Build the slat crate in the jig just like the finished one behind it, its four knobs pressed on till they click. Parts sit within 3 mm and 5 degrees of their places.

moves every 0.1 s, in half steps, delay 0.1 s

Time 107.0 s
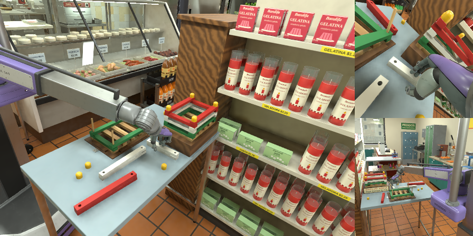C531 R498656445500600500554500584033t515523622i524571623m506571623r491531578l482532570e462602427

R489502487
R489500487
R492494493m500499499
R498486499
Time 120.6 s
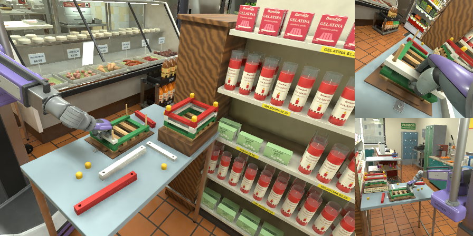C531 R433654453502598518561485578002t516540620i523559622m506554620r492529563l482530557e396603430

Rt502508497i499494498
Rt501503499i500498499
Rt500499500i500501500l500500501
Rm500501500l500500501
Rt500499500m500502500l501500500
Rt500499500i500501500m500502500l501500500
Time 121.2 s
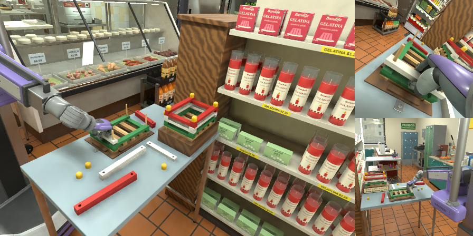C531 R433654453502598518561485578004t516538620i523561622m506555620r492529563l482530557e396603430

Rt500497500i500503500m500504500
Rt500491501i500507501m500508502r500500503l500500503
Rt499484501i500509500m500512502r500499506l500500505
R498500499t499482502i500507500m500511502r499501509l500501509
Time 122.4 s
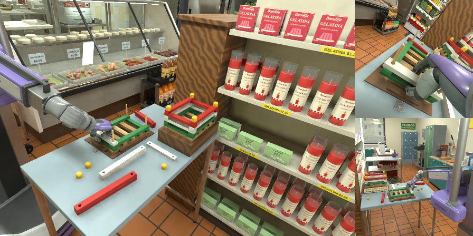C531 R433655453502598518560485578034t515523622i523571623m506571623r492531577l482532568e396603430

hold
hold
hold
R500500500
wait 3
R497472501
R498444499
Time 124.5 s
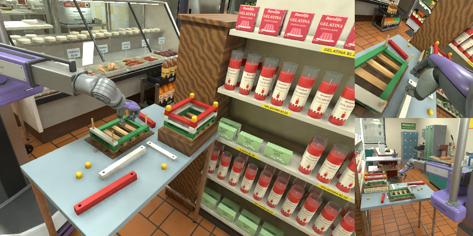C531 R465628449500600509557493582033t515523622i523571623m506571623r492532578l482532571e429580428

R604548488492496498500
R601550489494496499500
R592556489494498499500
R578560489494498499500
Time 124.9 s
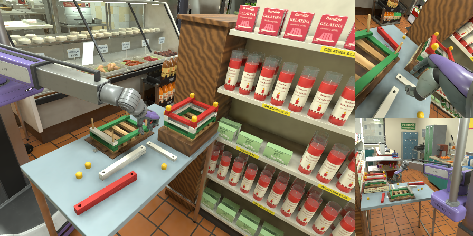C531 R486637447499600504555497583033t515523622i523571623m506571623r492532578l482532571e450586427

R554560494494498499500
R532552497
R513532498497500498500
hold
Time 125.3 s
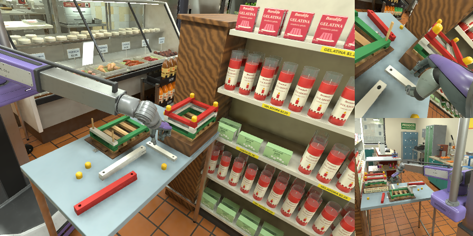C531 R498649446499600501554500584033t515523622i523571623m506571623r492532578l482532571e462596427

R497500498
hold
hold
hold
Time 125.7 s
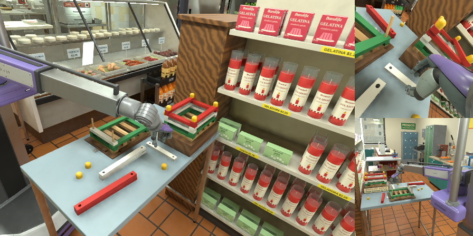C531 R498651445500600500554500584033t515523622i523571623m506571623r492532578l482532571e462597427

R502516504500506500500
R507536508500510500500
R507548511501510498500
R506546510501508498500
R501538505
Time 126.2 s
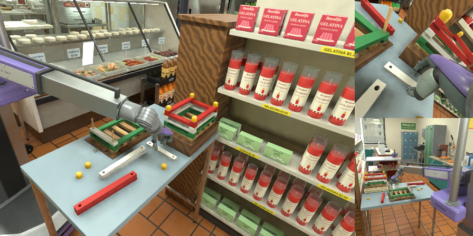C531 R500656447500600500558500581033t515523622i523571623m506571623r492532578l482532571e463602429

R501530503
R500516500
hold
hold
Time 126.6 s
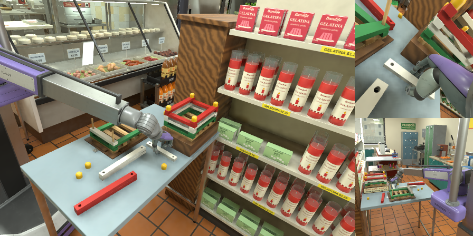C531 R500663447500600500560500580033t515523622i523571623m506571623r492532578l482532571e463608429

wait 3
Rt500503500i501498500m500496500
Rt500505500i501497500m500495500
Rt500505500i500497500m500495500
Rt500504500i500497500m500495500
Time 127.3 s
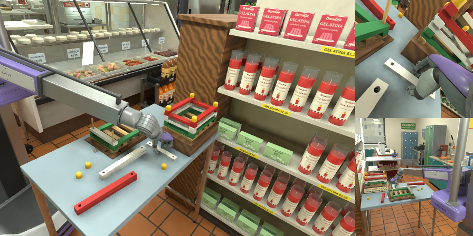C531 R501663447500600500560500580028t515526622i524569623m506568623r492532578l482532571e463608429

Rt500504500i500497500m500495500
Rt500499500i500497500m500499500
Ri500497500
Ri500496500
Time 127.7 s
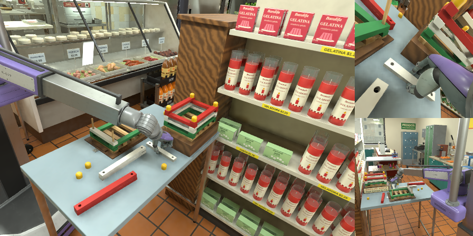C531 R501663447500600500560500580022t515528622i524566623m506565624r492532578l482532571e463608429

hold
Rt500504499i499500500m500497499
Rt501511497i499498499m500494498r500499497l501500498
Rt502517495i499494498m500492497r500499496l502499496
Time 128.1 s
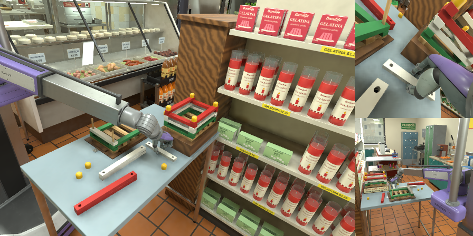C531 R501663447500600500560500580022t515527622i524564623m506564623r492532578l482532571e463608429

R496482500t502517495i499492498m499492497r500499496
R496456500t501516495m499491497r500499496l502499496
R498422499r500499496l501499496
R498396499r500499496l501499496
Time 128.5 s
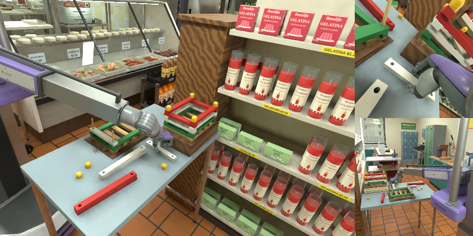C531 R500660447500600500560500580019t515530622i523564623m506564623r492530574l483531566e462605430

R498380499r500499496l501499496
R495374501r500499496l501500496
R491376508r500499496
R484378521r500499496l500500498
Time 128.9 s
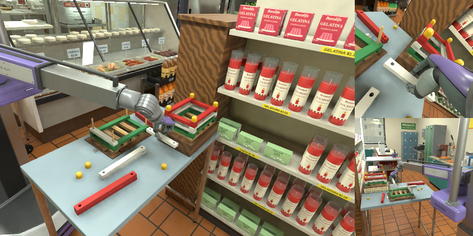C531 R500640448500600500560500580019t515529622i523564623m506563623r492529570l484530560e462587430

R469390538r500500496l500501498
R454406556
R440432572
R429458584r500500497
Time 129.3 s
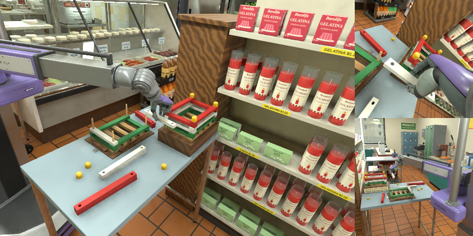C531 R495619454501600500560500580019t515529622i523564623m506563623r492529566l483531557e457569436

R423482594502500501500
R422502596
R423514594
R424520592
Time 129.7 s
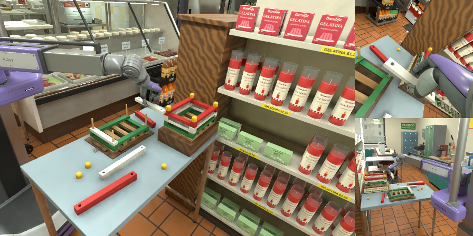C531 R482614471500600500560500580019t515529622i523564623m506563623r492529564l483531557e443566451

R426526589
R431534583
R444540565
R462544542
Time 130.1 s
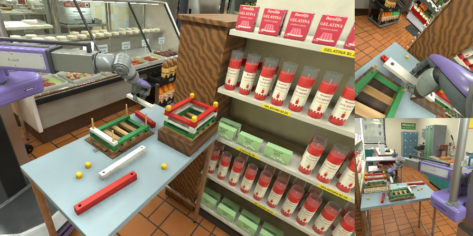C531 R468619488500600500560500580019t515529622i523564623m506563623r492529564l483531557e429570466

R481542521
R493534508
R497524501t500515495m500491496
hold
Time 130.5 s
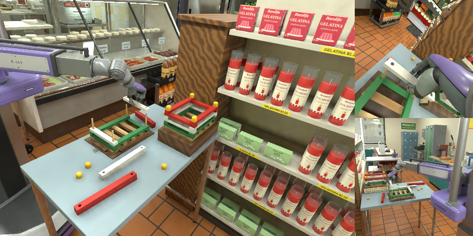C531 R464627495500600500560500580019t515529622i523564623m506563623r492529564l483531557e425577471

hold
hold
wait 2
R498500499
R498504499499498497500
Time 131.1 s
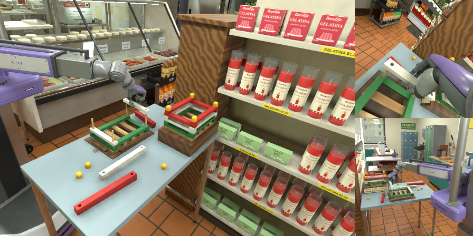C531 R463629494500600501560500580019t515529622i523564623m506563623r492529564l483531557e425578471

R498508499
R497510498499498497500
R497512498
R498512499
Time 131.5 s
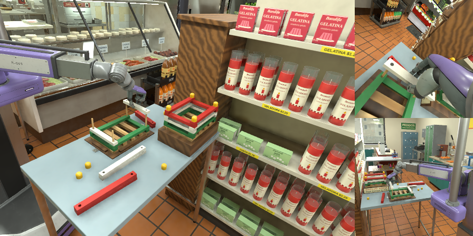C531 R464631494501600500559499581019t515529622i523564623m506563623r492529564l483531557e424580471

R498512499
R498510499
R497508498
hold
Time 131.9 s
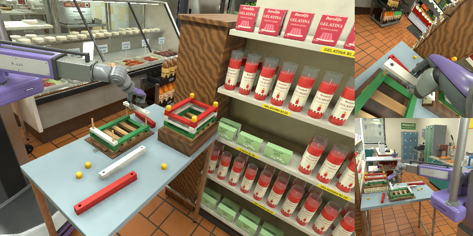C531 R464633494501600500559499581019t515529622i523564623m506563623r492529564l483531557e424582471

hold
hold
R498520499
R498542499
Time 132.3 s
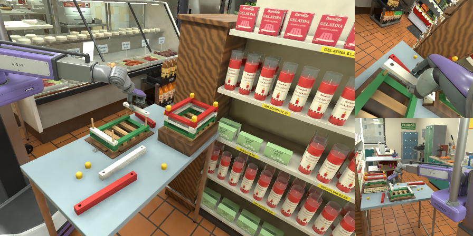C531 R463634494501600500559499581019t515529622i523564623m506563623r492529564l483531557e424583471

R498560499
R498562499
R498556499
R498542499
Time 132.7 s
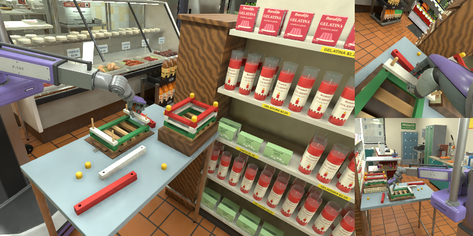C531 R464646494501600500559499581019t515529622i523564623m506563623r492529564l483531557e424591471

R498522499
hold
hold
hold
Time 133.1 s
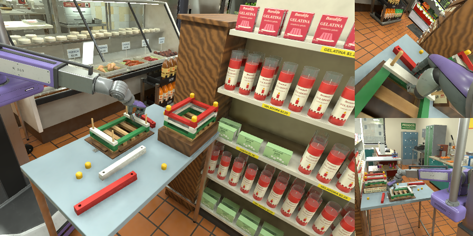C531 R464650494501600500559499581019t515529622i523564623m506563623r492529564l483531557e425596471

hold
R498500499t501511497i500495499m500493498
Rt500504499i500498500m500498499r500500499
Rt500499500i500501500m500501500r500500501
Rr499500500
Rt500499500i500501500m500501500r500500499
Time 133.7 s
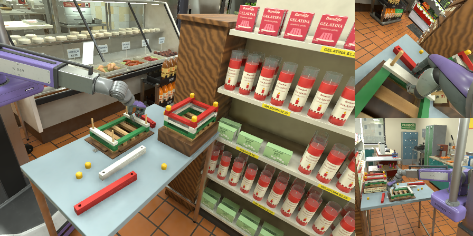C531 R464650494501600500559499581021t515528622i524564623m507564623r493529565l483531557e425596471

Ri500501500r500500499
Rt500497500i500503500m500503500
R498494499t500495500i500505500m500506500r500500503l500500503
R498470499t500496500r499501506l500499506
R497440498500502500500t500499500i500503500l499500509
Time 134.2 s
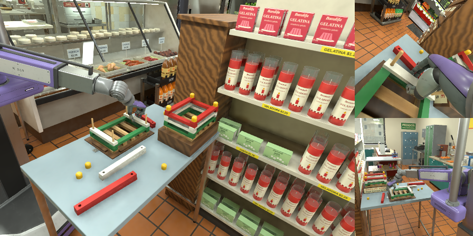C531 R464650494501600500559499581028t515525622i524568623m507568623r492529566l483531558e425596471

R498414496500508500500l500500505
R498406492500518500500i500501500r500501503l500501503
R498414476500528500500r500501503l500501502
R498430455500536500500r500501503l500501502
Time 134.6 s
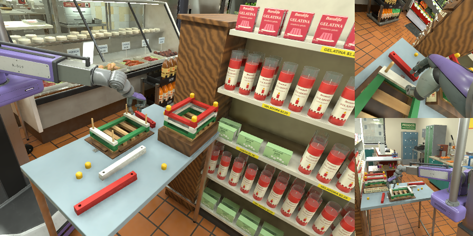C531 R464637494501600500563499578033t515523622i524571623m507571623r492530572l482531564e423585471

R499454435500540500500r500501503l500501502
R498470423500542500500r500501503l500501502
R497486417500544500500r500501503l500501504
R498496416500542500500
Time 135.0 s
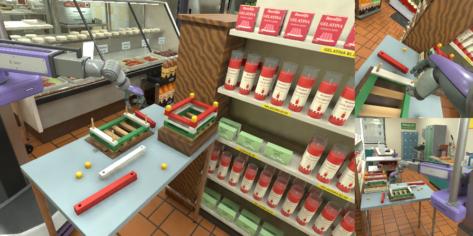C531 R464627483501600500580499560033t515524622i524571623m507571623r492531576l482532567e418576466

R498502416500542500500l500500503
R499504414500542500500
R497504413498542499500
R498504416498542499500
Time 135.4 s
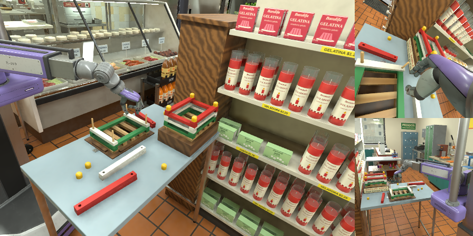C531 R464627467501600500594499535033t515524622i524571623m507571623r492532578l482532571e414576458

R498504416497542501500
R498504416499542502500
R499508414500542500500
R498512416498542499500
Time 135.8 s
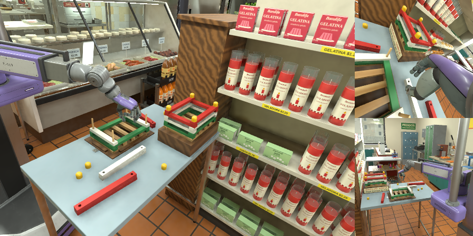C531 R464628451500600500600500508033t515524622i524571623m507571623r492532578l482532571e411577451

R499518418498542499500
R499526421498542499500
R499538426500542500500
R498548432499542502500
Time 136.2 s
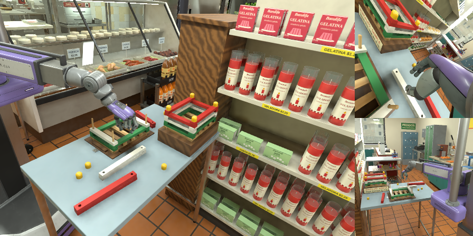C531 R464631436501600500598499480033t515524622i524571623m507571623r492532578l482532571e411580444

R498558443499542502500
R497566457497542501500
R499568474498538499500
R499564486498532499500
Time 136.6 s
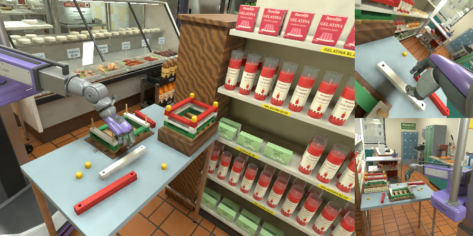C531 R464642424500600500589500454033t515524622i524571623m507571623r492532578l482532571e413589441

R499540495500520500500
hold
hold
hold
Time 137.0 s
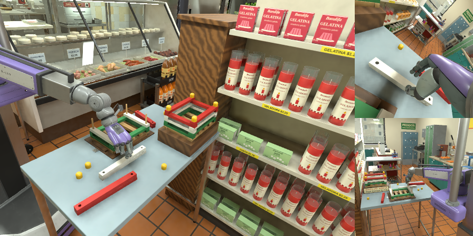C531 R464650423500600500581500441033t515524622i524571623m507571623r492532578l482532571e415596443

hold
R498520499
R497540498
R498548496
R497540498
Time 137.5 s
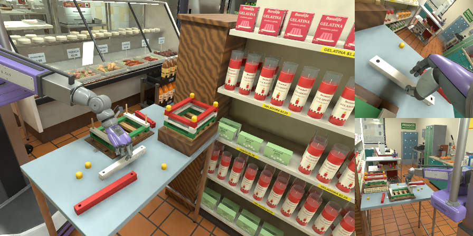C531 R464654423500600500581500441033t515524622i524571623m507571623r492532578l482532571e415599443

R498522499
hold
hold
hold
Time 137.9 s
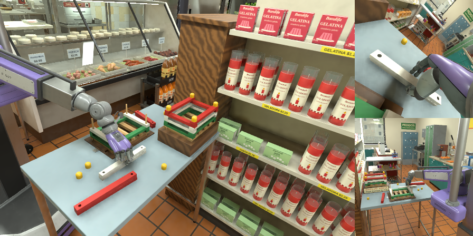C531 R464659422500600500581500441033t515524622i524571623m507571623r492532578l482532571e415603443

Rt500504500i500497500m500496500
Rt500505500i500495500m500494500
Rt500505500i500495500m500494500
Rt500505500i500495500m500494500
Rt500505500i500495500m500494500
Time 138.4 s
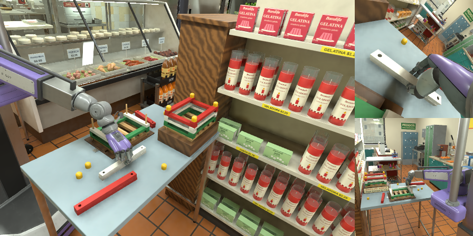C531 R464659422500600500581500441023t515528622i524566623m507566623r492532578l482532571e415603443

Rt500499500i500495500m500499500
Rt501505498i500498499m499497498l501500500
Rt501513496i499496499m499494497r500499496l501500497
Rt502519493i499494498m499491496l502499496
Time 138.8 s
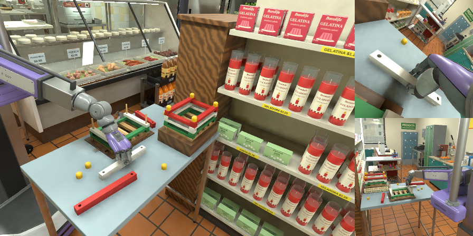C531 R464659422500600500581500441021t515528622i524564623m506564623r492532578l482532571e415603443

Rt502519494i499492498r500499496
R498486499t502517494m500490496r500499496l502499496
R498464499r500499496l501499496
R498440499r500499496l501499496
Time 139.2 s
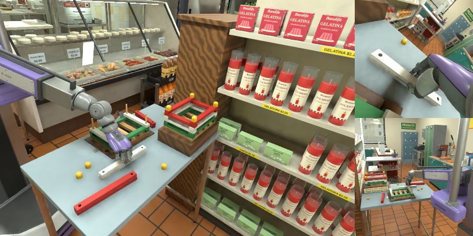C531 R464658422500600500581500441019t515530622i524564623m506564623r492530573l483531565e415603443

R498428499t501517494r500499496l501499496
R498438499r500499496l501500497
R498464499r500499496l501500497
Rr500499496
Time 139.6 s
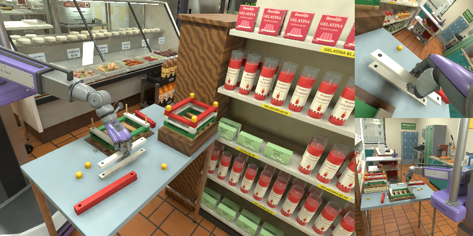C531 R464646422500600500581500441019t515530622i524564623m507564623r492529569l484530560e415593443

Rr500499496l500501498
hold
B499499500
Rr499500497l500501499 B492494500
B481485500
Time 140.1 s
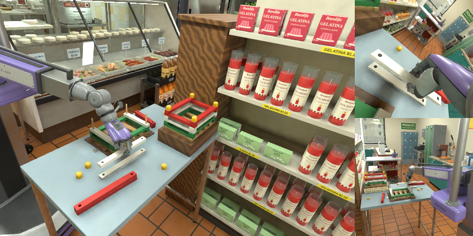C531 R463646422500600500581500441019t515530622i524564623m507564623r492528565l483531557e415592443

B471478500
R492494498 B469476500
B478483500
hold
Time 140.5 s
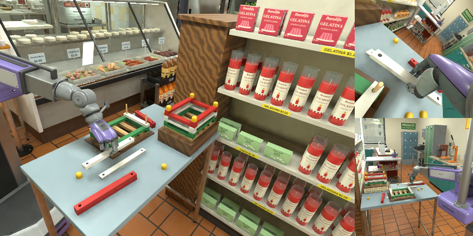C531 R449645419500600500581500441019t515530622i524564623m507564623r492528564l483531556e402592439

hold
R505502503499500502500
hold
hold
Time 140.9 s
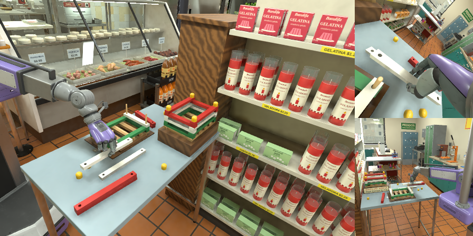C531 R449646419500600500581500441019t515530622i524564623m507564623r492528564l483531556e400592439

R497498498
hold
hold
hold
R496468502
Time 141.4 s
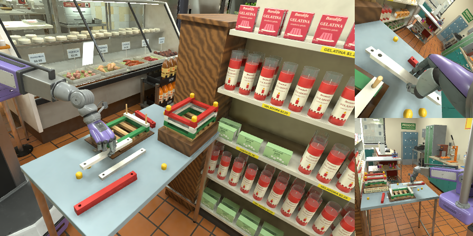C531 R449646419500600500581500441019t515530622i524564623m507564623r492528564l483531556e400592439

R496438507
R493406524
R489398542
R482402568
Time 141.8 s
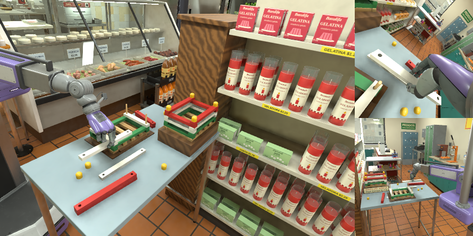C531 R448634421500600500581500441019t515530622i524564623m507564623r492528564l483531556e399585440

R476420590
R474446610501502498500
R471468617
R471486622
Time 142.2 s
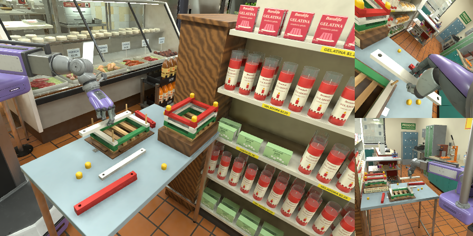C531 R444621439500600499580499440019t515530622i524564623m507564623r492528564l483531556e395572454

R470494624
R470500624
R471504622
R472512616i498491498m499491497r500501499
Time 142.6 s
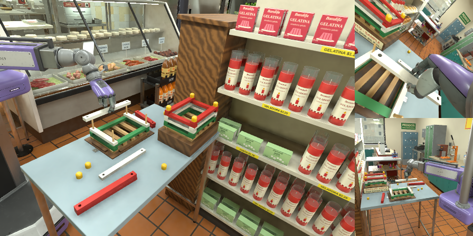C531 R439620462501600499580499440019t515530622i524564623m507564623r492528564l483531556e389571473

R475518608
R479526580
R486534552
R493536524
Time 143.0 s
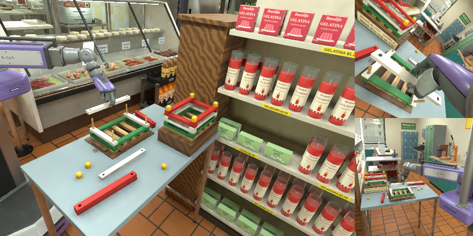C531 R434624481501600499580499440019t515530622i523564623m506564623r492529564l483531556e385574489

R496530507
R498518499
hold
hold
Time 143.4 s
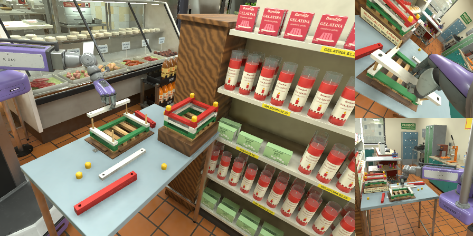C531 R434629483500600500580499440019t515530622i523564623m506564623r492529564l483531556e384578492

hold
R497500498
R498504496500498500500
R496508495498494499500
R498510496
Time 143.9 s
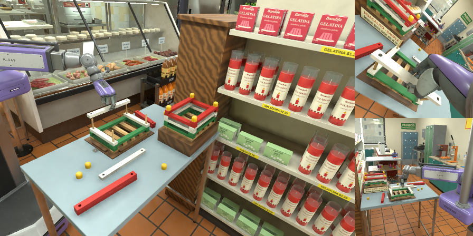C531 R434630483500600500581500441019t515530622i523564623m506564623r492529564l483531556e384579492

R498512496
R499512497
R499510497
R498510499t500516495
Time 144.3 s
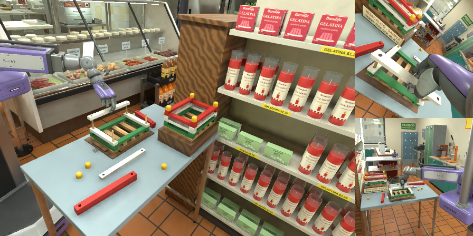C531 R434633483501600499582499442019t515530622i523564623m506564623r492529564l483531556e384581491

R498510499
R499496497
hold
hold
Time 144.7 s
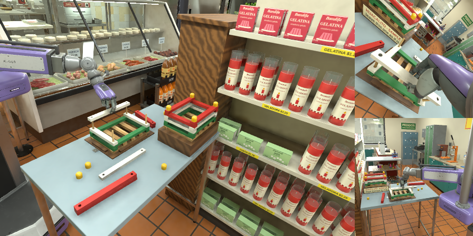C531 R434633483501600499582499442019t515529622i523564623m506563623r492529564l483531556e384582491

hold
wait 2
R498494499498500503500
R498488499494500506500
R500482500494498506500
